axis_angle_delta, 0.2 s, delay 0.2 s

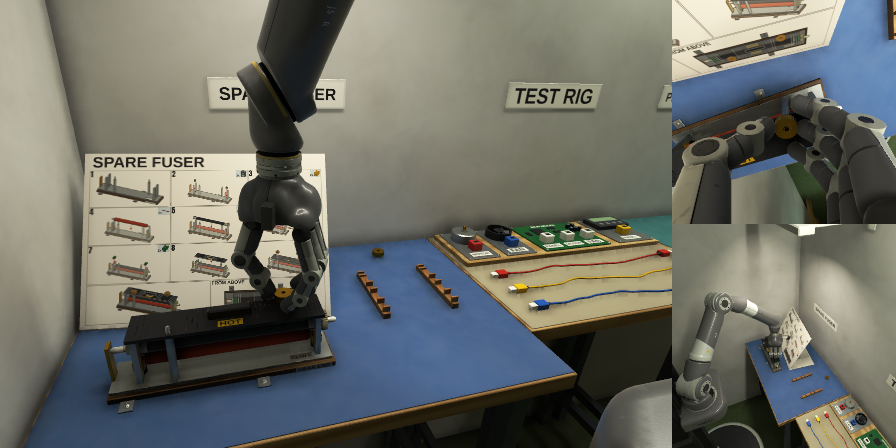R 544 297 116, 0 0 -100, -37 -93 0, 23, tips 0 -22 176, 30 16 177, 0 24 179, -30 16 177. Camera 31 351 440, 89 -23 -39, -24 -97 3

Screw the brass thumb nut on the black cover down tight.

position: 0.1 -0.1 0.0; rotation: -0.01 -0.01 -1.00 34.2; gripper: 0.9; thumb: 0.0 0.1 -0.1; index: 0.0 0.0 0.0; middle: 0.0 0.0 0.0; ring: 0.0 -0.1 0.0
